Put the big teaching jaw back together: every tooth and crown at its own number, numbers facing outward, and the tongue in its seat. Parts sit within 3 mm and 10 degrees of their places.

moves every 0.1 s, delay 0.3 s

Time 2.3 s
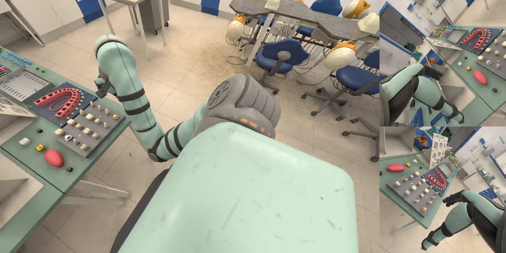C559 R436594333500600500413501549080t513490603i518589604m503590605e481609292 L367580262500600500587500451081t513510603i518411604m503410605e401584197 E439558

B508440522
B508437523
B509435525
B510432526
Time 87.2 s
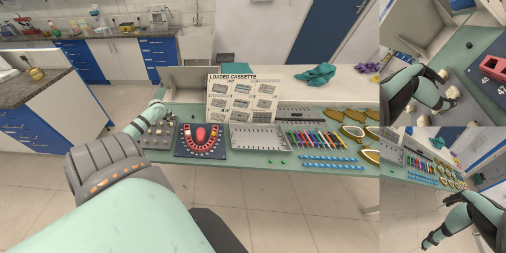C548 R616597249499600500578501562080t513490603i518589604m503590605e560613224 L462647394500600499490499400025t512487605i513435605m505464562e419604309 E552545

L500501499
hold
hold
L499498499501500500500
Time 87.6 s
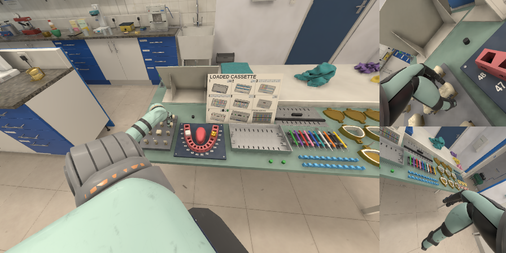C548 R616597249499600500578501562080t513490603i518589604m503590605e560613224 L462651394500600499490499400025t512487605i513435605m505464562e420606308 E552545

L499497499t500497500i500503500
Lt500494500i500505500
Li500505500
Lt500495500i500506500
Lt500495500i500506500
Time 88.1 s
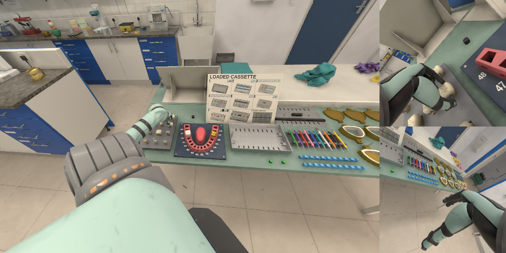C548 R616597249499600500578501562080t513490603i518589604m503590605e560613224 L461651395500600500490500400024t512486605i513435606m505464562e420606308 E552545

Lt500494500i500506500
Lt500497500i500501500
Lt501495498i501506498
Lt501490497i502512497m500500498
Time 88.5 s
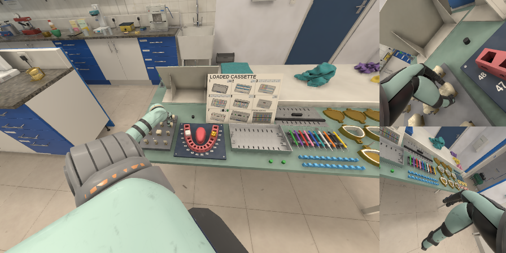C548 R616597249499600500578501562080t513490603i518589604m503590605e560613224 L461651395500600500490500400016t513481605i513441606m505464562e420606308 E552545

Lt501486496i502515496m500500497
hold
L500493499t501486496m500500497
L500488499m500500497
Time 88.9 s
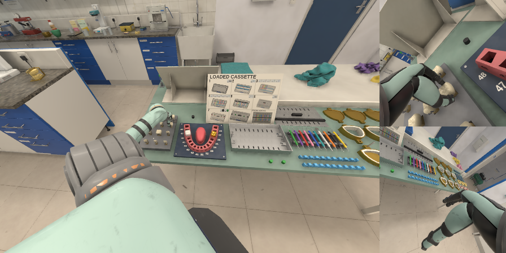C548 R616597249499600500578501562080t513490603i518589604m503590605e560613224 L461651395500600500490500400013t513479605i513443605m505464562e420606308 E552545

L500481498
L500475498
L501473499501495500500m500500497
L504473499500489500500
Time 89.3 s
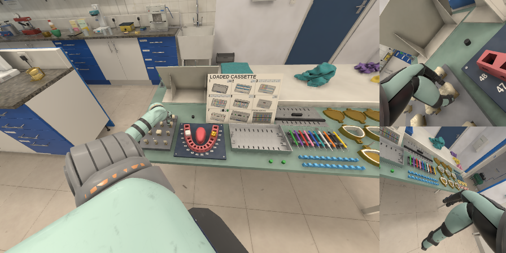C548 R616597249499600500578501562080t513490603i518589604m503590605e560613224 L461649395500600500490500400012t513478604i513444605m505463558e420605308 E552545

L512473497500485500500
L520475496500483500500
L527482496500482500500i502514496m500499499
L532489495500482500500
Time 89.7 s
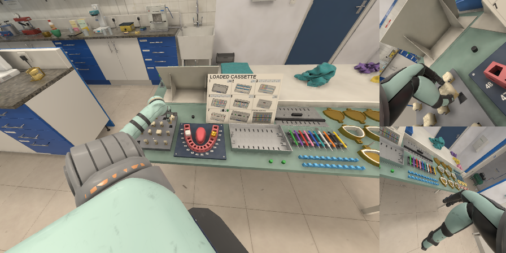C548 R616597249499600500578501562080t513490603i518589604m503590605e560613224 L462638395500600500498500400012t513478604i513443605m505463555e420604310 E552545

L535494494500482500500
L535497494500482501500
L535498494500482501500
L535499494500482500500
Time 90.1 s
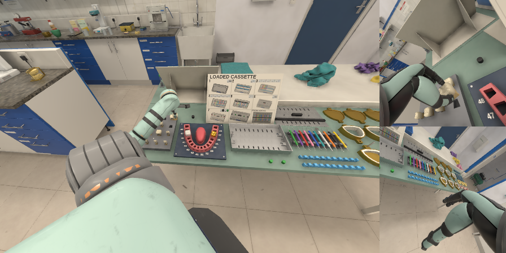C548 R616598249499600500578501562080t513490603i518589604m503590605e560613224 L473631393500600500525500403013t513478604i513443605m505463554e432609316 E552545

L535498494500482500500
L535498494500483500500
L535498494500483500500
L534498494500482501500
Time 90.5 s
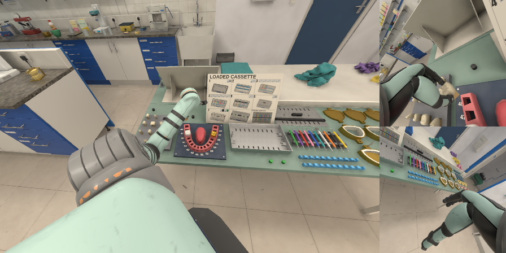C548 R615597249499600500578501562080t513490603i518589604m503590605e560613224 L489631391500600500551500414013t513478604i513443605m505463553e455615318 E552545

L534498494500483501500e546489500
L535498494500483500500e543486501
L534498494501482500500
L534499495501482500500
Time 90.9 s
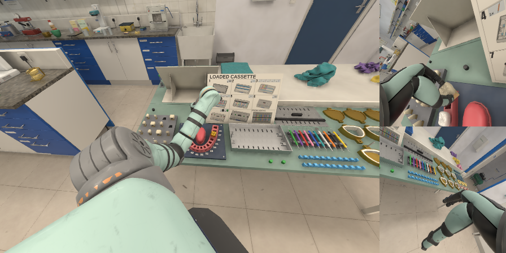C548 R615598249499600500578501562080t513490603i518589604m503590605e559613224 L502631389500600500570500429013t513478604i513443605m505463553e479615317 E552545

L534501495500483500500
L531503494500484500500
L522506495501487500500
L513507496501491500500
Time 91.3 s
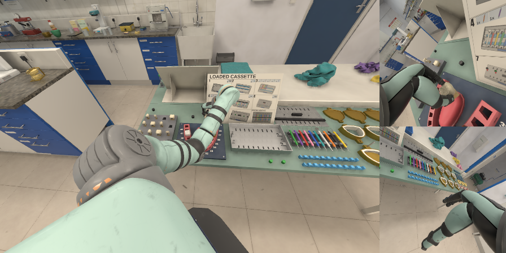C548 R615597248499600500578501562080t513490603i518589604m503590605e559613224 L519631387500600500589500454013t513478604i513443605m505463553e498607317 E552545

L504504498
L500500499500499499500
hold
hold
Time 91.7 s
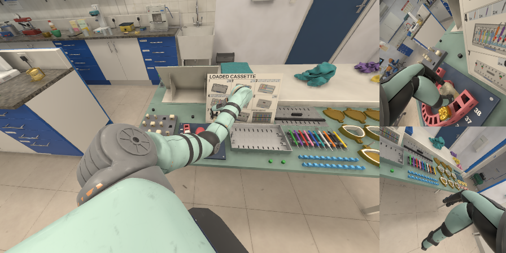C548 R615598248499600500578501562080t513490603i518589604m503590605e559613224 L529634386499600500596501471013t513478604i513443605m505463553e509598318 E552545

hold
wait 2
L498498500
hold
hold
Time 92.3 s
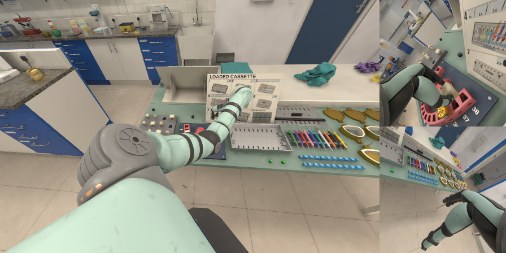C548 R615597248499600500578501562080t513490603i518589604m503590605e559613224 L530635386499600500596501474013t513478604i513443605m505463553e509598319 E552545

hold
L500507498
L500516497500499499500
L500519498
L500519499
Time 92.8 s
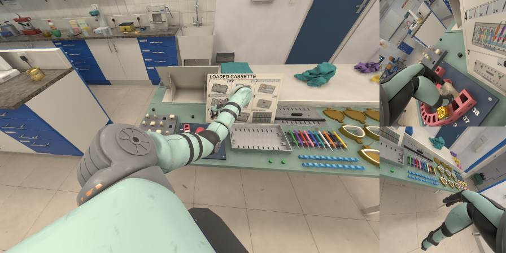C548 R615597248499600500578501562080t513490603i518589604m503590605e559613224 L530635386499600500596501474013t513478604i513443605m505463553e509598319 E552545

L499516499
L499512499
L499509499
L499507498
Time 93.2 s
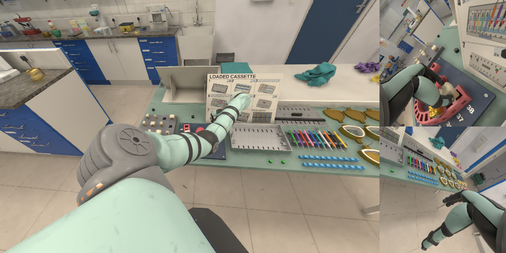C548 R615597248499600500578501562080t513490603i518589604m503590605e559613224 L530642385500600500597500475013t513478604i513443605m505463553e507599320 E552545

L500504499
L500502499
Lt502487497m500500499
hold
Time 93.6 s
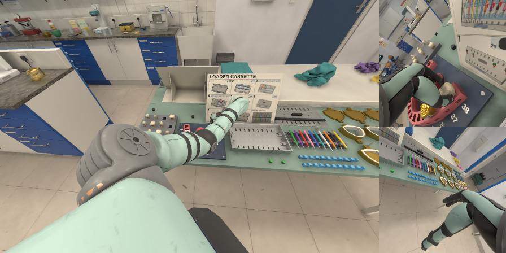C548 R615597248499600500578501562080t513490603i518589604m503590605e559613224 L530648386500600500597500475013t513478604i513443605m505463553e506599320 E552545

hold
Lt501493498i501507498
Lt499500500i500500501m500500501
Lt500501500i500499500
Lt500502500i500499500
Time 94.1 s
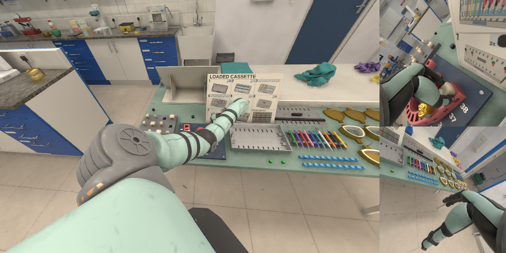C548 R615597248499600500578501562080t513490603i518589604m503590605e559613224 L530650386500600500597500475013t513478604i513443605m505463552e506599321 E552545

Lt500502500i500498499
Lt500503500i500498500
Lt500505500i500494500m500501503
Li500495500m500501506
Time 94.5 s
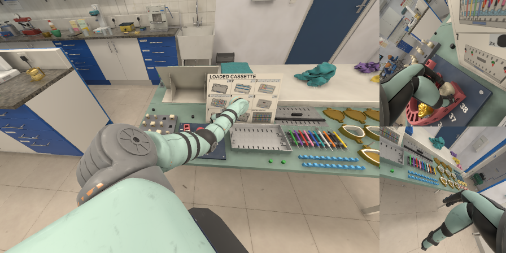C548 R615597248499600500578501562080t513490603i518589604m503590605e559613224 L530650386500600500597500475016t513481604i513441606m505462553e506599321 E552545

Lm500501506
Li500499500m500500505
L499495499m500500503
L500489499m500500502
L500482498m500500502
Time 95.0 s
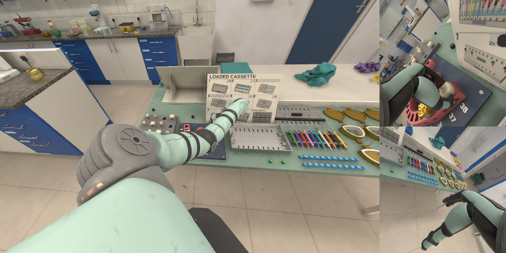C548 R615597248499600500578501562080t513490603i518589604m503590605e559613224 L530650386500600500597500475023t513485604i513436606m505464558e506599321 E552545

L499476498
L494476499500503500500t500502500i500498500
L485481498500508500500
L475488497500513501500
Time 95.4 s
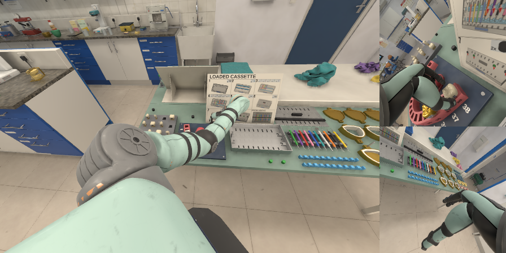C548 R615597248499600500578501562080t513490603i518589604m503590605e559613224 L530646385500600500597500474023t513485604i513436606m505464562e507599320 E552545

L466493497500516501500
L462496496500517501500
L461498496500517500500
L461499496500517500500
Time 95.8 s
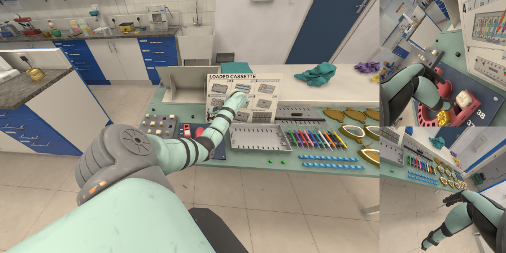C548 R615598248499600500578501562080t513490603i518589604m503590605e559613224 L524638385501600500593499463026t513487604i513434606m505464563e503605316 E552545

L462499496500517501500e451516497
L462499496500517501500
L462499497500517500500
L462498497500517500500
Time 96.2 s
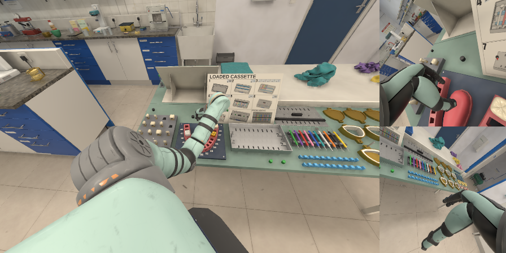C548 R615597248499600500578501562080t513490603i518589604m503590605e559613224 L507637384501600500580500440026t513487604i513434606m505464563e485617311 E552545

L462498496500517500500
L462499496500517500500e443494495
L462498496500517500500e441488494
L462498496499517500500e443484492
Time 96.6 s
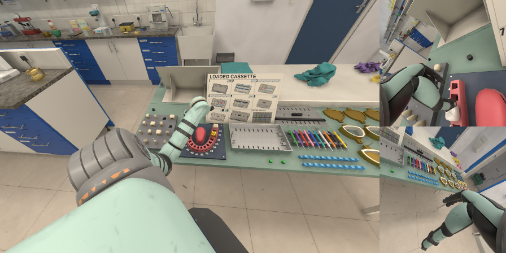C548 R615597249499600500578501562080t513490603i518589604m503590605e559613224 L493637383500600501564500423026t513487604i513434606m505464563e461621309 E552545

L463498496499517500500
L463498496500518500500
L463499496500518499500
L462500496500517499500
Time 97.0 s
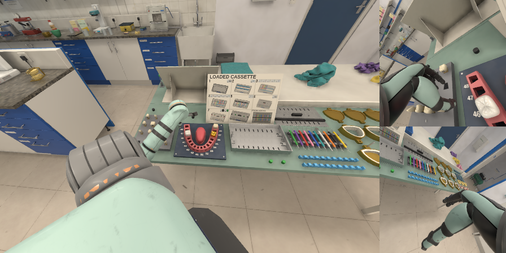C548 R615598249499600500578501562080t513490603i518589604m503590605e560613224 L474637381500600500538500407026t513487604i513434606m505464563e436616306 E552545

L462501496500517500500
L467505496500516500500
L475510497500514499500
L485515498501509500500
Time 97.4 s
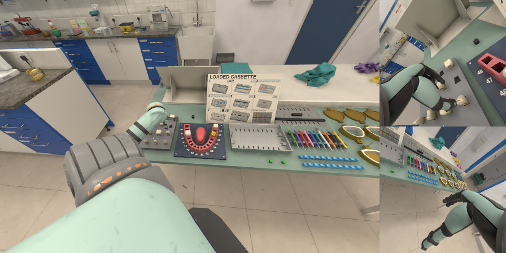C548 R616598249499600500578501562080t513490603i518589604m503590605e560613224 L457638380500600500511500401026t513487604i513434606m505464563e414606299 E552545

L494519499501504500500
L499519499
L500515499
L500510499
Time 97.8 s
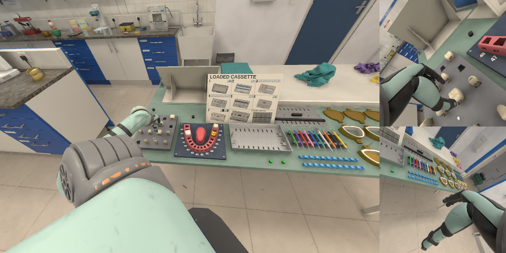C548 R616597249499600500578501562080t513490603i518589604m503590605e560613224 L446643379500600500491500400026t513487604i513434606m505464563e406599293 E552545

L500506498
L500502498
L500500499
hold
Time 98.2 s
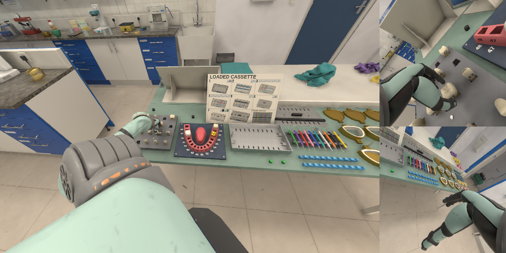C548 R616598249499600500578501562080t513490603i518589604m503590605e560613224 L446650379500600500490500401026t513487604i513434606m505464563e407602291 E552545

hold
hold
Lt500495500i500505500
hold
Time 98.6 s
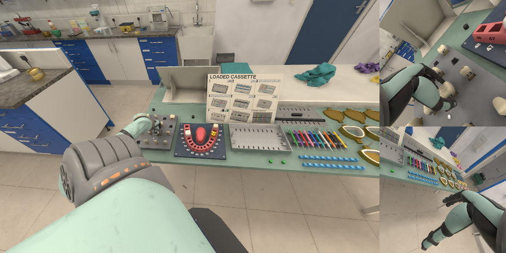C548 R616598249499600500578501562080t513490603i518589604m503590605e560613224 L446651379500600500490500401026t513487604i513434606m505464563e408602291 E552545

Lt500495500i500506500
Lt500495500i500506500
Lt500496500i500506500
Lt500496500i500506500
Lt500499499i500503499
